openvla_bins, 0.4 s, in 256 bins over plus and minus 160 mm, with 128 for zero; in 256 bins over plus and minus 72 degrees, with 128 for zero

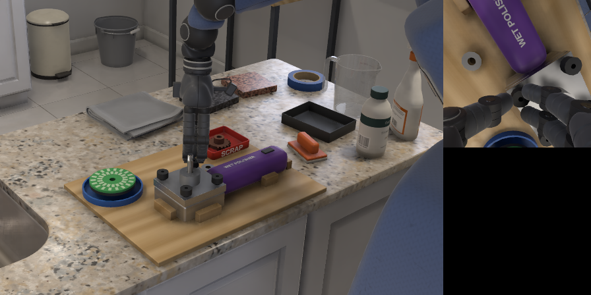R -61 8 1603, -6 94 34, 9 34 -94, 9, tips 0 -16 177, 15 15 178, -15 15 178. Base. Camera 1784, 4 -88 -47

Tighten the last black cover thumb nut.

129 134 130 126 179 147 17 128 128 128 128 128 128 128 128 128 128 128 128
